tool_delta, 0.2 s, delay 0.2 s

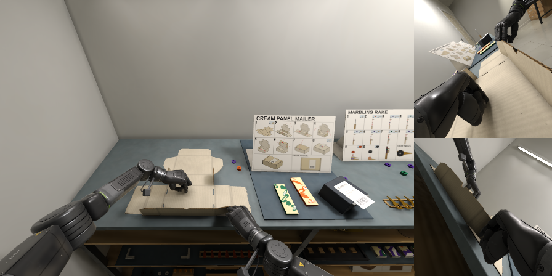R 89 627 342, -21 77 60, -53 -61 59, 0, tips 21 44 80, 16 54 126, 6 43 74, -10 40 66, -22 39 60. L -101 636 474, 34 94 5, -93 35 -11, 0, tips 21 -44 80, 18 -44 123, 6 -44 74, -10 -40 66, -22 -39 60. Base. Head 0 35. Camera 651, 0 57 82, 100 0 0

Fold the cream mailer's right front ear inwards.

R482525528495523501500t500500500i501494499m500500501r500500500l500500500 L502510511498500500500t500500500i502510495m500500500r500500500l500500500 B500500500
